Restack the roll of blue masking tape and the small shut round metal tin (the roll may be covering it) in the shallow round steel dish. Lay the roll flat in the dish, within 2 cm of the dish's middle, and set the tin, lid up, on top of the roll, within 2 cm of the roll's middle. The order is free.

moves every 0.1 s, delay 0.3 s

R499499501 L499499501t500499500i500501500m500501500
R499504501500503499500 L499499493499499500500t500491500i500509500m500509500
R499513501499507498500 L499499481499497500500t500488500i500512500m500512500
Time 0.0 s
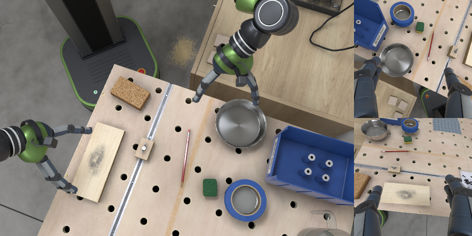C576 R437686273561576478483485403126t500425646i512574647m488574647e373643351 L527686311497588452400497499126t500575645i512426647m488426647e490642404

R499520502499513497500 L498498466497491499500t500489500i500511500m500511500
R499524503499517496500 L498496453495485499500t500489500i500511500m500511500
R499524503498521495500 L497496447494479498500t500489500i500511500m500511500
R500523503498522494500 L497495446492476498500t500489500i500511500m500511500
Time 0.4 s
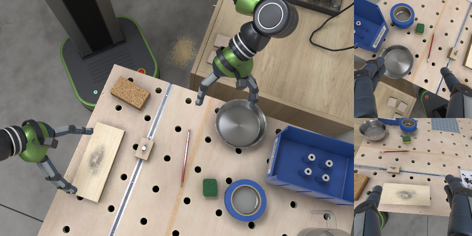C576 R437689273561575474478485404126t500425646i512574647m488574647e372644353 L527686307499587452400497496110t500564646i512437647m488437647e491640402

R500522503498523494500 L497495448492475498500t500489500i500511500m500511500
R500521503498523494500 L497495450491474498500t500489500i500511500m500511500
R500521503498524494500 L497496451491474498500t500489500i500511500m500511500
R500520503497524493500 L497497450491474497500t500489500i500511500m500511500
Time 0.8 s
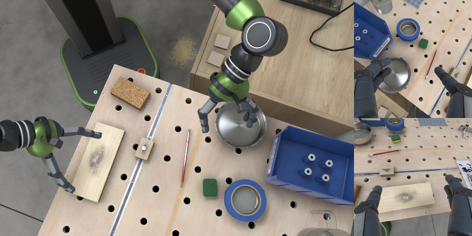C576 R437696273557572460456485411126t500425646i512574647m488574647e369649362 L527686290512584447403497474084t500551646i512450647m488450647e489638397

R500521502497524493500 L497499448491474497500t500489500i500512500m500512500
R500522502498523494500 L497502444492475497500t500488500i500512500m500512500
R500523502498523494500 L497504445492478498500t500488500i500512500m500512500
R500525503498522494500 L497506450494484499500t500493499i500505499m500505499
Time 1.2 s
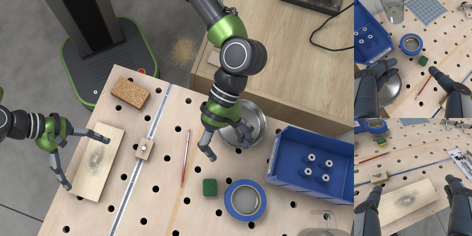C576 R437703273550567445435487425126t500425646i512574647m488574647e367652371 L526685275528579446414496450058t500538646i512463647m488463647e486636391

R499521502498517495500 L498505464496490499500t500480494i500515496m500515496
R499513503499511497500 L499502480498494499500t500493498i500505499m500505499
Lt500483495i500514497m500514497
R500501502 Lt500508503i500496502m500496502
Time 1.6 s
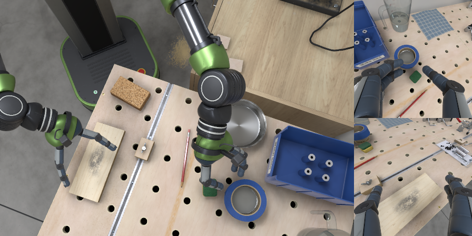C576 R437710273540563434419491442126t500425646i512574647m488574647e366653377 L526687258539575447425493434034t500525645i512474646m488474646e485625378

hold
hold
hold
hold
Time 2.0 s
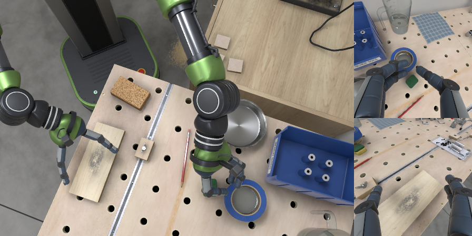C576 R437712273537563432416491446126t500425646i512574647m488574647e366654378 L526687256541575448427493432026t500521644i512479646m488479646e485622375

hold
R499499502 L498497503
R499498502
hold
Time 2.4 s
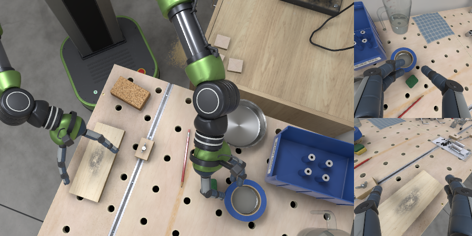C576 R437712273537563432416491446126t500425646i512574647m488574647e366654378 L526687256541575448427493432033t500526646i512475647m488475647e485622375

hold
hold
hold
hold
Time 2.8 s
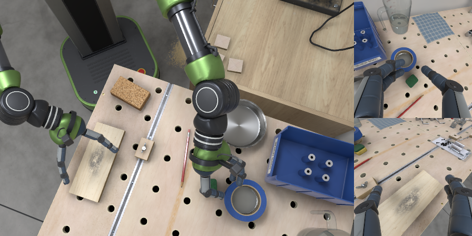C576 R437712273537563432416491446126t500425646i512574647m488574647e366654379 L526687257541575448427493432033t500526646i512475647m488475647e485623376

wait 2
Re501504499 Le501503499
L499498502
Re500510500 Le500510501
R500498501e500511500 Le500512501
Re500513501 Le500514501
Re500514501 Le500515501
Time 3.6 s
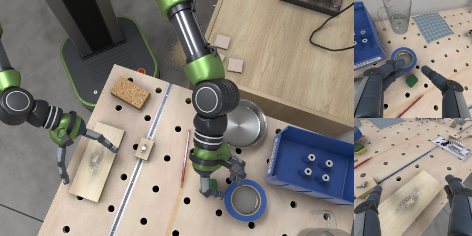C576 R437712273537563432416491446126t500425646i512574647m488574647e366655379 L526687257541575448427493432033t500526646i512475647m488475647e485625376

Re500515501 Le500516501
Re500516501 Le500517501
Re500518500 L500498502e500519501
Re500519500 Le500520501
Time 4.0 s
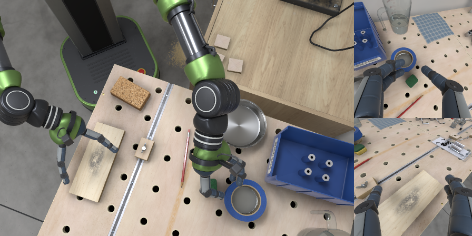C576 R437712273537563432416491446126t500425646i512574647m488574647e365659380 L526687257541575448427493432033t500526646i512475647m488475647e484630377

Re500521500 Le500521500
Re500522500 Le500522500
Re500524500 Le500523499
Re500525500 L499498501e501524499
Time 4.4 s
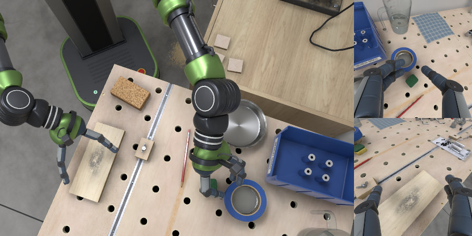C576 R437711273537563432416491446126t500425646i512574647m488574647e365665380 L526686257541575448427493432033t500526646i512475647m488475647e484637378

Re500526499 Le501525498
Re501527498 Le501525498
Re501528498 Le501525497
Re501528497 Le502525497
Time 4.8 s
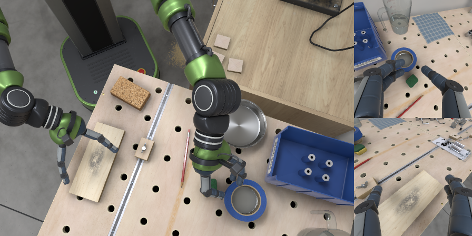C576 R437711273537563432416491446126t500425646i512574647m488574647e365672381 L526686257541575448427493432033t500526646i512475647m488475647e484645379

Re502528497 Le502525496
Re502528496 Le502524496
Re502528495 Le502523495
Re503528495 Le502523495
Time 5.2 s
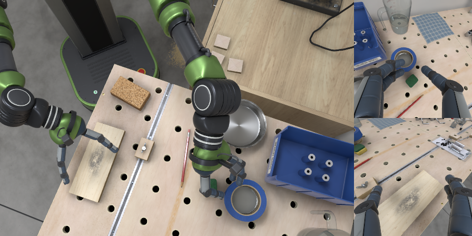C576 R437711273537563432416491446126t500425646i512574647m488574647e365681381 L526686257541575448427493432033t500526646i512475647m488475647e484653378

Re503528494 Le503523494
Re503528493 Le503523494
Re504528492 Le503522494
Re504528492 Le503521493
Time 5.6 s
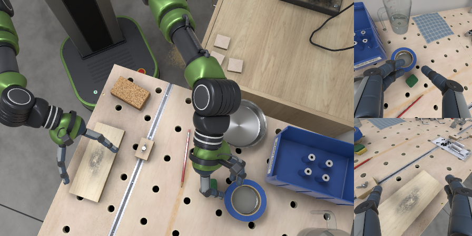C576 R437711273537563432416491446126t500425646i512574647m488574647e365689380 L526686257541575448427493432033t500526646i512475647m488475647e484661377

Re504528491 Le503521493
Re504528491 Le503521493
Re505528490 Le503520492
Re505527489 Le504520492
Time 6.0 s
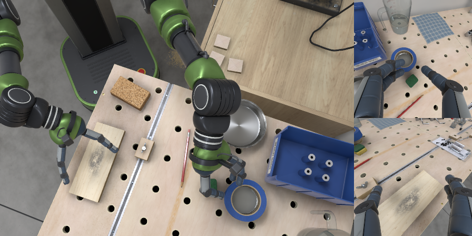C576 R437711273537563432416491446126t500425646i512574647m488574647e366698378 L526686257541575448427493432033t500526646i512475647m488475647e485668376

Re505527489 Le504519492
Re505526488 Le504518492
Re506526488 Le504518492
Re506526487 Le504518492
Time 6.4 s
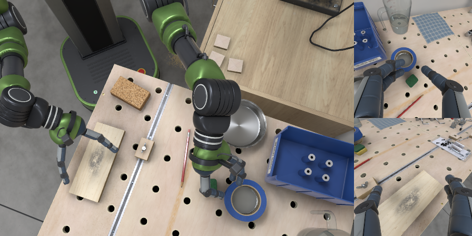C576 R437711273537563432416491446126t500425646i512574647m488574647e367706375 L526686257541575448427493432033t500526646i512475647m488475647e485675374

Re506526486 Le504517491
Re507526486 Le504517491
Re507525485 Le504517491
Re507525485 Le504516491
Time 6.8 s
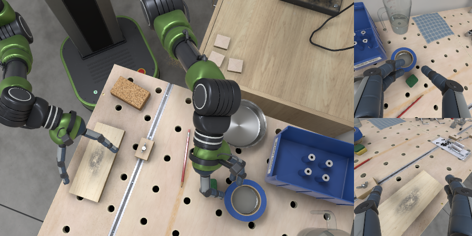C576 R437711273537563432416491446126t500425646i512574647m488574647e369714372 L526686257541575448427493432033t500526646i512475647m488475647e486680372

Re507524484 Le504515491
Re508523484 Le504515491
Re508523484 L500499501e504514491
Re508522483 Le504514491
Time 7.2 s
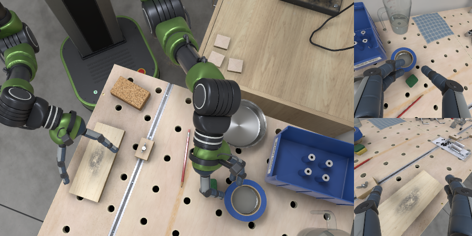C576 R437711273537563432416491446126t500425646i512574647m488574647e371722368 L526686257541575448427493432033t500526646i512475647m488475647e487686369

Re508522483 Le504513491
Re508521482 Le504513491
Re508520483 Le504512491
Re507518484 Le503511492
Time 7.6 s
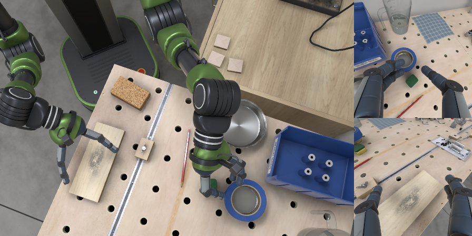C576 R437711273537563432416491446126t500425646i512574647m488574647e373729363 L526686257541575448427493432033t500526646i512475647m488475647e488691367

Re507515486 Le503509493
Re506513487 Le503507494
Re505512489 Le502507495
Re505510490 Le502506495
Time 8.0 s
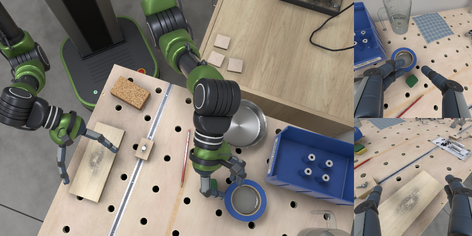C576 R437711273537563432416491446126t500425646i512574647m488574647e375735358 L526686257541575448427493432033t500526646i512475647m488475647e489694364

R500500501e504509491 Le502505496
Re504508492 Le502504496
hold
Re503506494 L499500501e501503497
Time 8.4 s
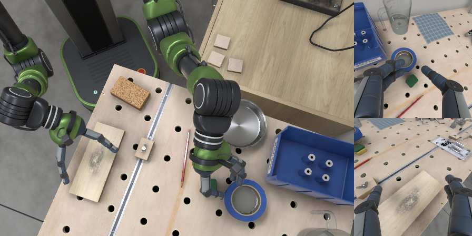C576 R437711273537563432416491446126t500425646i512574647m488574647e377738355 L526686257541575448427493432033t500526646i512475647m488475647e490696363

Le500503498
R499500501
hold
hold
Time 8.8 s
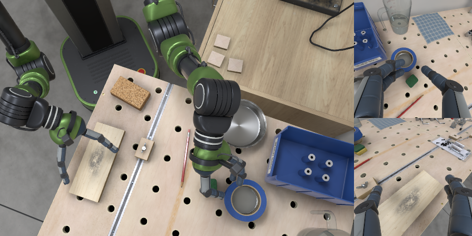C576 R437711273537563432416491446126t500425646i512574647m488574647e378740353 L526686257541575448427493432033t500526646i512475647m488475647e490698362

hold
L504503494501500501500t500499500i500501500m500501500
R500500501 L509508484
L515518473503500503500
L518529467504500504500
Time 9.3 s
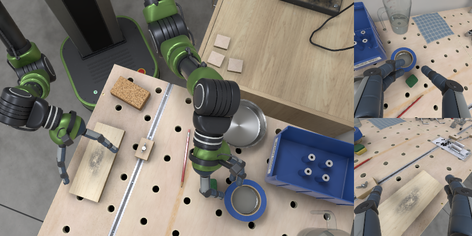C576 R436711273537563432416491446126t500425646i512574647m488574647e378741353 L526686257541575448427493432033t500526646i512475647m488475647e490698362

L518541468505500505500
L515550473505500505500
L511553482504499505500
L508553489503499503500
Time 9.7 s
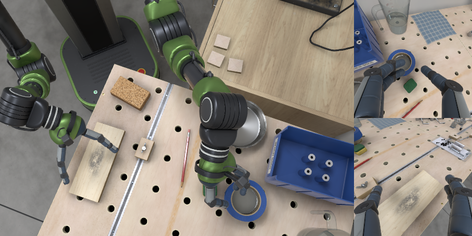C576 R437712273537563432416491446126t500425646i512574647m488574647e378741353 L530692249539578451427493432032t500525646i512476647m488476647e492689359

L505547495502500502500
L503541498501500501500
L501531500
L500523501
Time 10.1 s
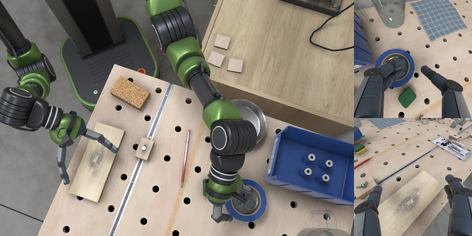C576 R437712273537563432416491446126t500425646i512574647m488574647e378741353 L533708242535582455428493431032t500525646i512476647m488476647e494683358

L500514501
hold
L499503502
Lt500496500i500504500m500504500
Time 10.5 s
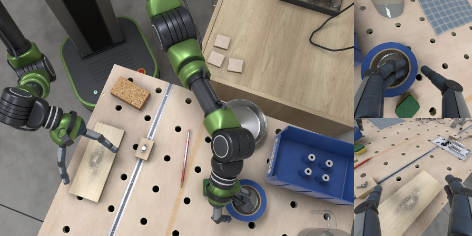C576 R437712273537563432416491446126t500425646i512574647m488574647e378741353 L534718241535582455428493431032t500525646i512476647m488476647e494684358

Lt500495500i500505500m500505500
Lt500495500i500505500
Lt500495500i500505500m500505500
Lt500495500i500505500m500505500
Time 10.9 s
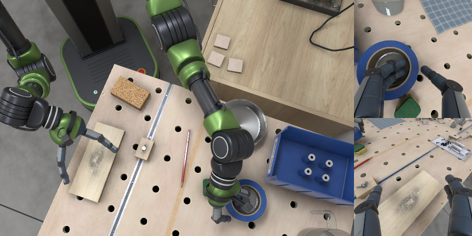C576 R437712273537563432416491446126t500425646i512574647m488574647e378741353 L534719241535582455428493431029t500523646i512478647m488477647e494684358

Lt500495500i500505500m500505500
Lt500495500i500505500m500506500
Lt500500499i500501500m500506500
Lt500500499m500506499
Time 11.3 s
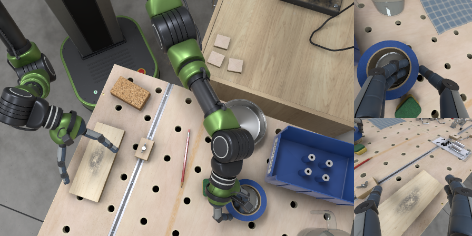C576 R437712273537563432416491446126t500425646i512574647m488574647e378741353 L534719242535582455428493431019t500518646i512484647m488480647e494684358

Lt500497499i500503499m500502499
Lt500489496i500508497m500507497
Lt500481492i500514494m500512495
Lt500477489i500518492m500517493
Lt500479490i500518493
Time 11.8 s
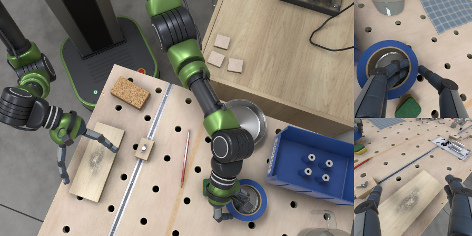C576 R437712273537563432416491446126t500425646i512574647m488574647e378741353 L534719241535582455428493431016t500517646i512485647m488484647e494684358

hold
Lt500480491
hold
hold
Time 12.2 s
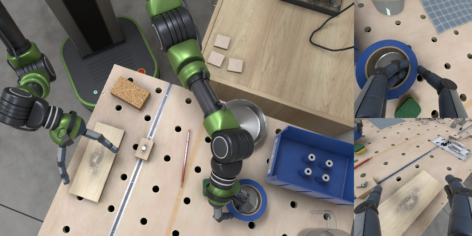C576 R437712273537563432416491446126t500425646i512574647m488574647e378741353 L534719241535582455428493431012t500514645i512485646m488484646e494685358

L497490503
L495479506
L492465515499499500500t500482492i500516494m500515494
L490456527499497501500t500486495i500513495m500512496
L490457543498495501500t500487495i500514495
L492463555498493502500t500485494i500516494m500514495
L496474564498492502500t500483493i500517493m500516494
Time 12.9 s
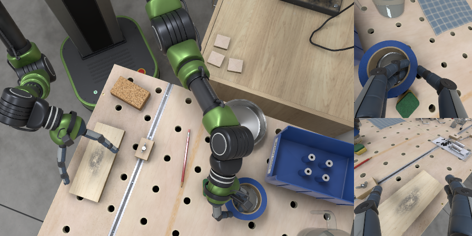C576 R437712273537563432416491446126t500425646i512574647m488574647e378741353 L532712244535582455428493431012t500514644i512485647m488484646e493689359

L500484569498491502500t500481491i500519492m500518493
L504493571498490502500
L508499571498490502500
L513503568498491502500
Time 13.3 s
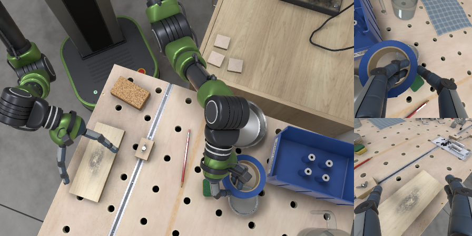C576 R437712273537563432416491446126t500425646i512574647m488574647e378741353 L531702261537582455434489426012t500514645i512485647m488484647e492704366

L516506563498492502500
L518507553498493502500
L517507541
L512504526
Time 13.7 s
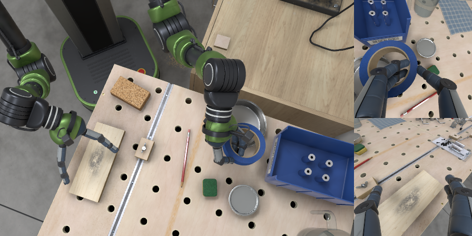C576 R437712273537563432416491446126t500425646i512574647m488574647e378741353 L534703282539581457441486420012t500513644i512485647m488484647e493718377

L507502514
L502500506
hold
hold
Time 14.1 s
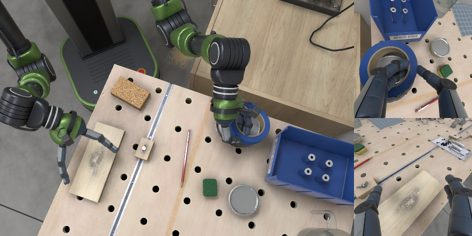C576 R437712273537563432416491446126t500425646i512574647m488574647e378741353 L539705292540581457445484418012t500513644i512485647m488484647e494723383

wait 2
L494505507
L490513511500499500500
L488526513
L491534511
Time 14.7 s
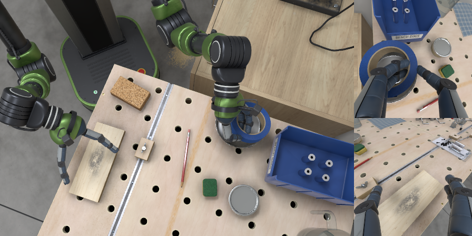C576 R437712273537563432416491446126t500425646i512574647m488574647e378741353 L539705292540581458445484418012t500513644i512485647m488484647e494723383

L494538507t500482492i500520491m500518492
L497536504
L498529502
L499522501t500486495i500515494m500514495
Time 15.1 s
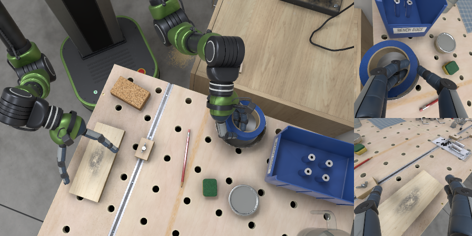C576 R437712273537563432416491446126t500425646i512574647m488574647e378741353 L536713295540581458445484418012t500513644i512485647m488484647e490730388

L499513501t500495498i500505498m500505498
Lt500500499i500499500m500499500
Lt500501499i500497500m500498500
Lt500502499i500495500m500497500
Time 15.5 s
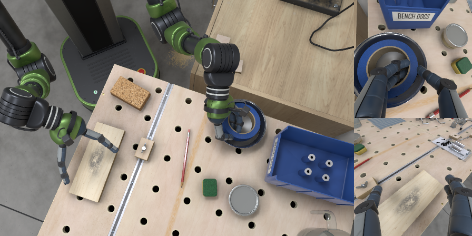C576 R437712273537563432416491446126t500425646i512574647m488574647e378741353 L536722296540581458445484418013t500515645i512486647m488484647e488733392

hold
hold
hold
hold
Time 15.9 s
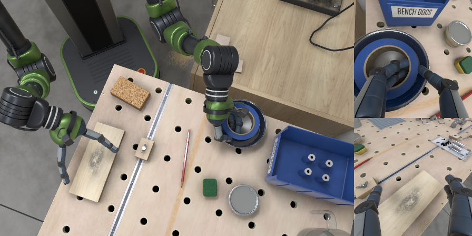C576 R437712273537563432416491446126t500425646i512574647m488574647e378741353 L536723296540581458445484418018t500517645i512482647m488481647e488733392

L499487501
L499475499t500505500i500495500m500496500
L500461488500501498500t500516501i500487500m500487500
L502456474501502497500t500523501i500480500m500480500
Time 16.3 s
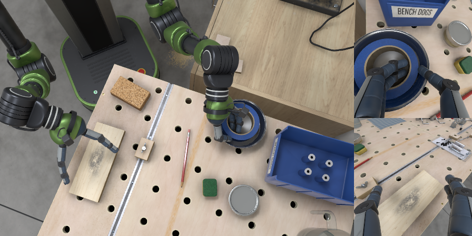C576 R437712273537563432416491446126t500425646i512574647m488574647e378741353 L536723296540581458446484418020t500518644i512480647m488480647e488733392

L503462456502504494500t500527501i500475500m500474500
L504472443502505492500t500527500i500473500m500472500
L504486434502506491500t500522500i500477500m500477500
L505495429502506490500m500486499
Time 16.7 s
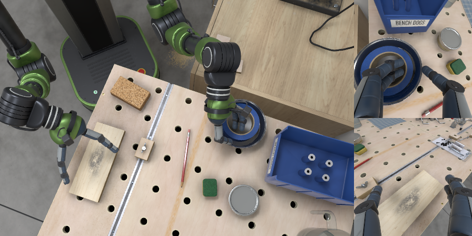C576 R437712273537563432416491446126t500425646i512574647m488574647e378741353 L536712292541581458444486418051t500535646i512466647m488467647e491726384

L505503430502506490500
L505507432501506490500
L504510443501505492500
L503510454500504494500
